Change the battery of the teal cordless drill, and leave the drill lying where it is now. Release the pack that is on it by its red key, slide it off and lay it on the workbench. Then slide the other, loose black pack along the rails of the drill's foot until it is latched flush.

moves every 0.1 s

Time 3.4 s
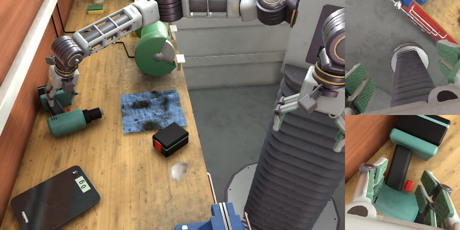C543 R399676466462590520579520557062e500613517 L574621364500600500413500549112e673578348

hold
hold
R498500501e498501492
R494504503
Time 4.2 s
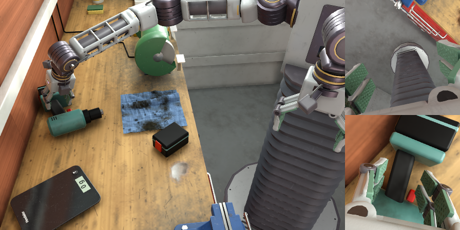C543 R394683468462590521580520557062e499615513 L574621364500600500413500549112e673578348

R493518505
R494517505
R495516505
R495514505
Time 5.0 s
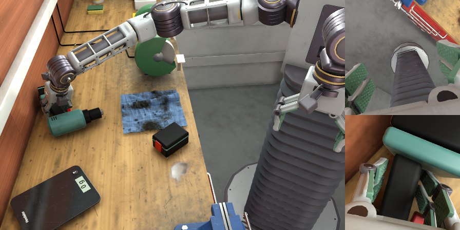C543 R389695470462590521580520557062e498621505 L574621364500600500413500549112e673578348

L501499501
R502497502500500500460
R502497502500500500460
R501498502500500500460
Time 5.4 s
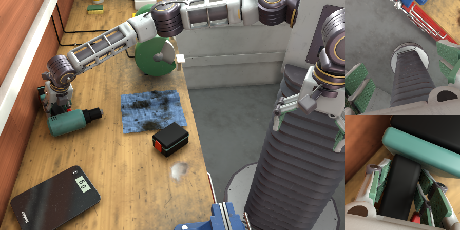C543 R389695470462590521580520557048e498621505 L573622364500600500413500549112e673578348

R502498501500500500490
R502498501500500500490
R501498501500500500490
R503498500500501500500
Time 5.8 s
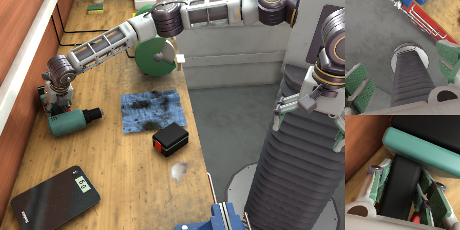C543 R389695470462590521580520557048e498621505 L573622364500600500413500549112e673578348

R505497498500503500500
R510497493500506500500
R516496487500510500500
R522496480500514500500
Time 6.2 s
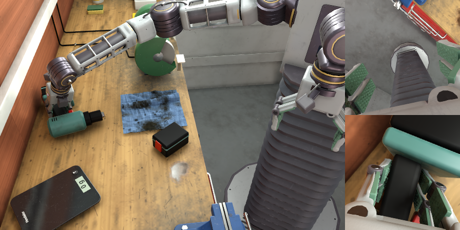C543 R392695469465590526585519549048e498621505 L573622364500600500413500549112e673578348

R526496474499517500500
R528496471498518500500 L503499499
R528496469498517501500 L503499499
R525496475498516501500 L502498500
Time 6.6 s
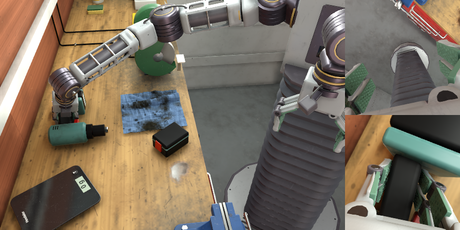C543 R402695458471590534594520527048e498623499 L574622363500600500413500549112e673578347

R522496479498514500500
R517496483498512501500
R514496486498508501500
R509496490498505501500
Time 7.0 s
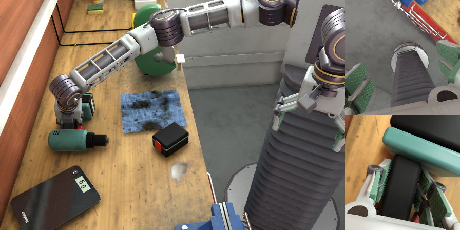C543 R407695453477590538597520513048e498624495 L573621364500600500413500549112e673578348

R505496494
hold
L502499501
hold
R502497501500500500500
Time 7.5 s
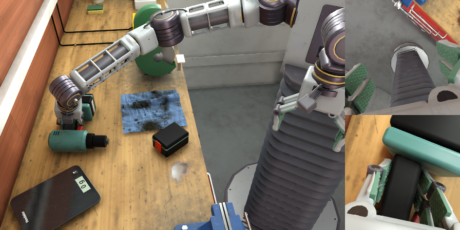C543 R407695453477590538597520512048e498624494 L573621364500600500413500549112e673578348

hold
hold
hold
R502497500500500500514
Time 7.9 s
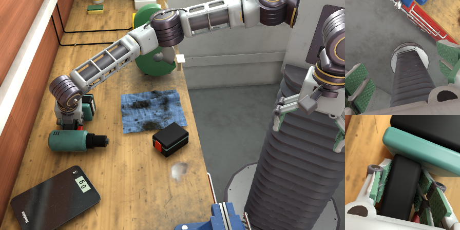C543 R407695453477590538597520512048e498624494 L574622364500600500413500549112e673578348

L502498501
hold
hold
R503496499
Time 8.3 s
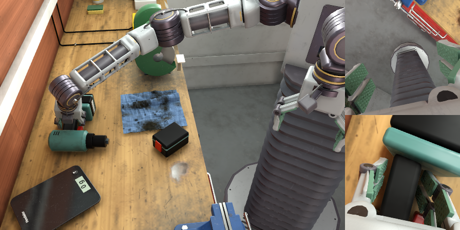C543 R407695453477590538597519512062e498624494 L574621364500600500413500549112e673578348

R504492496499501501500
R506485493498501501500
R508477491
R509470493
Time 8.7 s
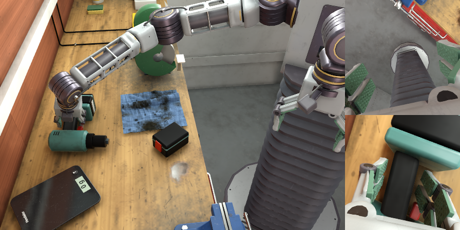C543 R409690450477590537597520511062e498622495 L573621364500600500413500549112e673578348

R508464500498501498500
R507465514496503496500
R504472531493505493500
R501482544492506492500
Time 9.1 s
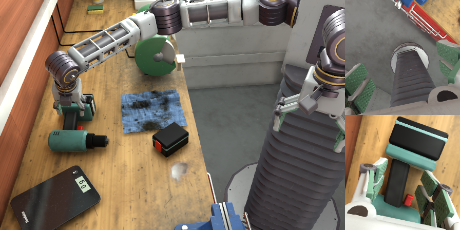C543 R411677455483593532599516506062e497617504 L574621363500600500413500549112e673578348

R500490548492506491500
R501497544493505491540 L501499501
R501502537494504493540
R502505528495504495540
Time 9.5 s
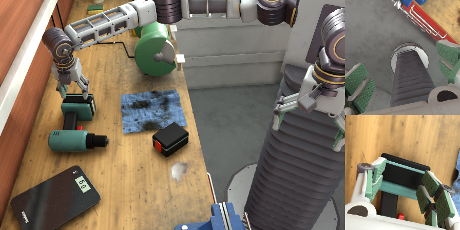C543 R411676474497597522600504498073e499613514 L573621364500600500413500549112e673578348

R502504519497503496539
R502502511
R502500505
R502499502500500500500
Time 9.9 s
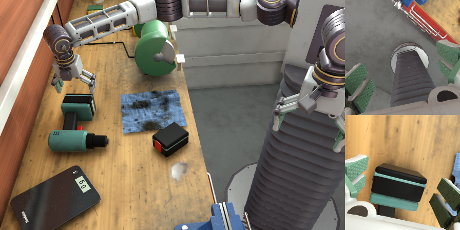C543 R411678479501598520600500495112e499612517 L573622364500600500413500549112e673578348

R502498501
hold
R502499501
R502502503
R502507505500499500500
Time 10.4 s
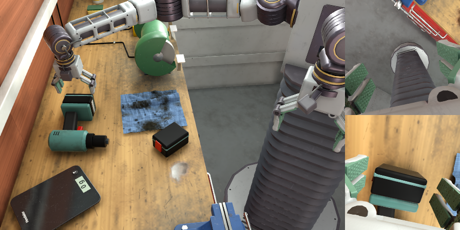C543 R411679479501598520600500495112e499612517 L573622364500600500413500549112e673578348

R502513506500498500500
R502517505
R502518505
R502516504
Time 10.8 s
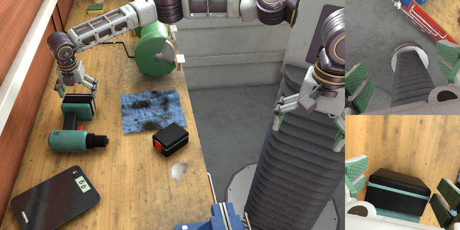C543 R411686482501598520600500497112e500614517 L573622364500600500413500549112e673578348

R502514504
R502511503
R503510503
R504510503
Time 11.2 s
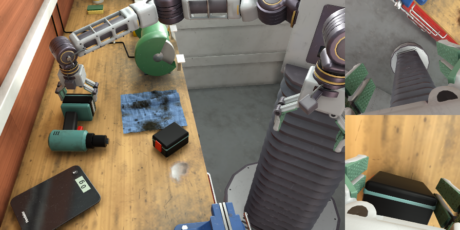C543 R411690482499598519600502497112e500615517 L574621364500600500413500549112e673578348

R504509502
R504509502502499497490
R504509502502499497490
R504509502502499497490
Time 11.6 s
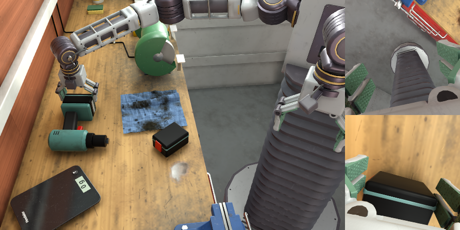C543 R410690482498598518600502497112e500615517 L574621364500600500413500549112e672578348

hold
R503511504502500496490
R502511507502500496490
R503511509503500496490
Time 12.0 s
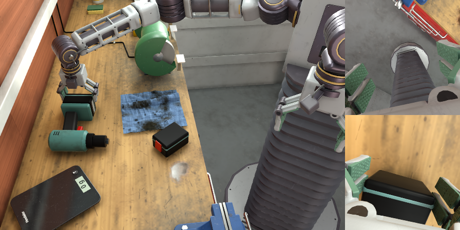C543 R411690482497598517600503498107e500614518 L574622363500600500413500549112e672578348

R505511509503501496490
R508510508 L500498502
R512510506
R514510504
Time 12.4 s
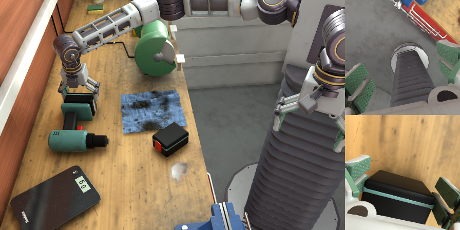C543 R412690484497598517600503497107e501612521 L574621364500600500413500549112e672578348

hold
hold
R506510501
L500499500
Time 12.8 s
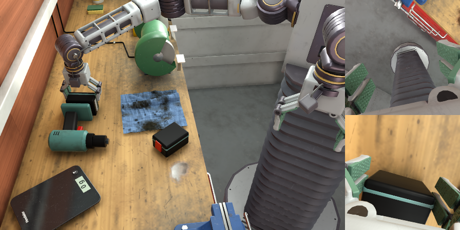C543 R414690484497598517600503497107e501611522 L574621364500600500413500549112e672578348

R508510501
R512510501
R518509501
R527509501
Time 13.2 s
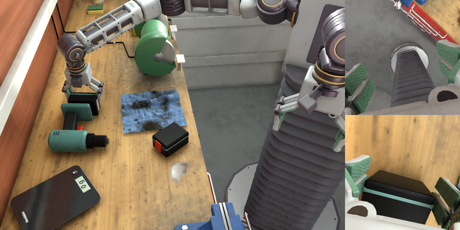C543 R416690484497598518600503496107e502609525 L573621364500600500413500549112e672578348

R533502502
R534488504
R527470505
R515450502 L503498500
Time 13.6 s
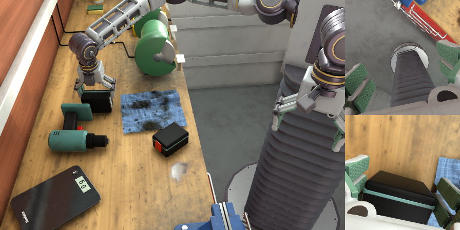C543 R428686485500598520600500498109e506600533 L573622364500600500413500549112e672578348

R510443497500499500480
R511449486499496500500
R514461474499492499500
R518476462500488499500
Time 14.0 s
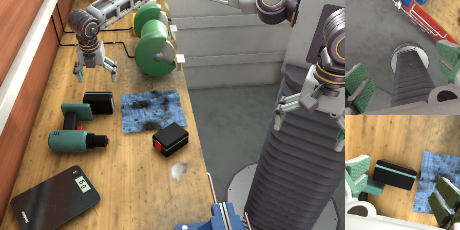C543 R433665479499598519600501504106e507596536 L574621364500600500413500549112e673578348

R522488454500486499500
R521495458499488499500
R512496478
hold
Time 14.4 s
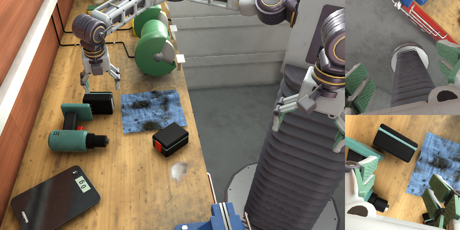C543 R439662463497598518598500519090e505600532 L573622363500600500413500549112e672578348

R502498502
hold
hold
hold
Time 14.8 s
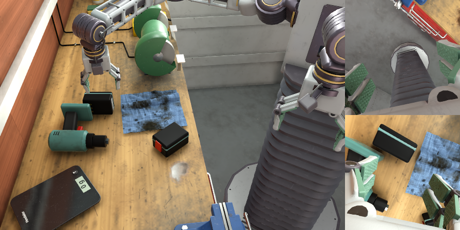C543 R439662464497598518598499519090e505600532 L574621364500600500413500549112e673578348

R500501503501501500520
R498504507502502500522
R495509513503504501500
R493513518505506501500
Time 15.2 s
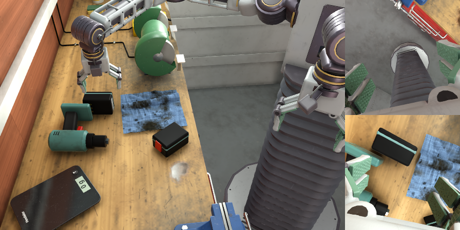C543 R438665466497598521599499516112e505600531 L574621364500600500413500549112e673578348

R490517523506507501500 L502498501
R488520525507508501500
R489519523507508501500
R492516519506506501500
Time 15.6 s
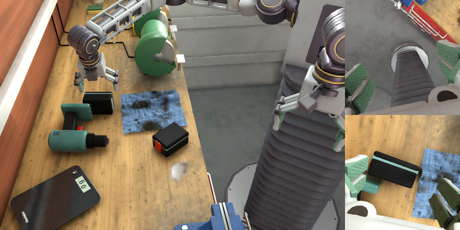C543 R433673475499596529600499506112e504603529 L574621364500600500413500549112e673578348

R495510514504504501500
R497505509502503501500
R500501505
R501499502
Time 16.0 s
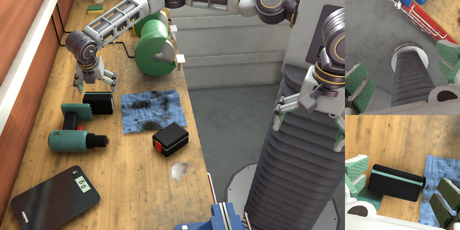C543 R430677480501594534600499499112e503604529 L574621364500600500413500549112e673578348

hold
hold
R500501501
R498506503
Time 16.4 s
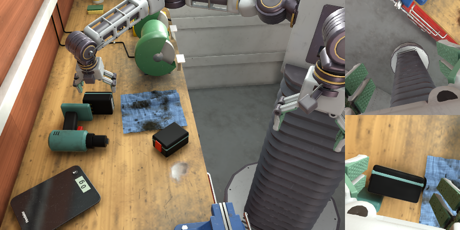C543 R430678481500594534600500500112e503605528 L574621364500600500413500549112e673578348

R497511505
R497515506
R499517508501501501500
R501517508
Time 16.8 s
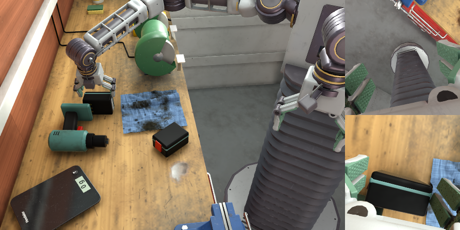C543 R428686483500594535600500499112e503607527 L573621364500600500413500549112e673578348

R502514507500500500500
R502511505
R501509505
R501507504
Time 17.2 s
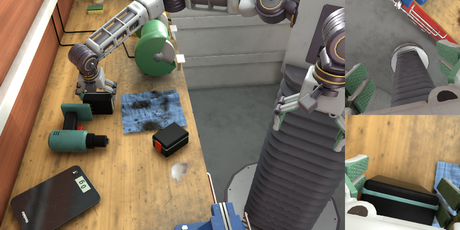C543 R428691486501594535600500499112e503607527 L574621364500600500413500549112e673578348

R502503502
hold
hold
R501497500500500501478
